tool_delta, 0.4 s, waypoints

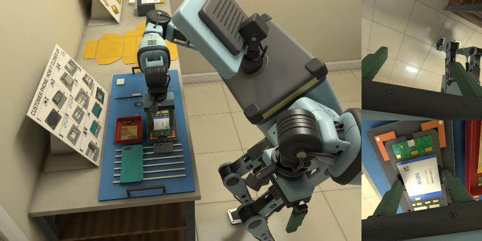R -108 805 873, 0 100 1, -100 0 -9, 68. L 185 596 374, 0 100 0, -27 0 96, 110. Base. Camera 1662, -3 68 74, 100 4 0

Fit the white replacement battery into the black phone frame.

R499500494500500500506 L500500500 B500500500
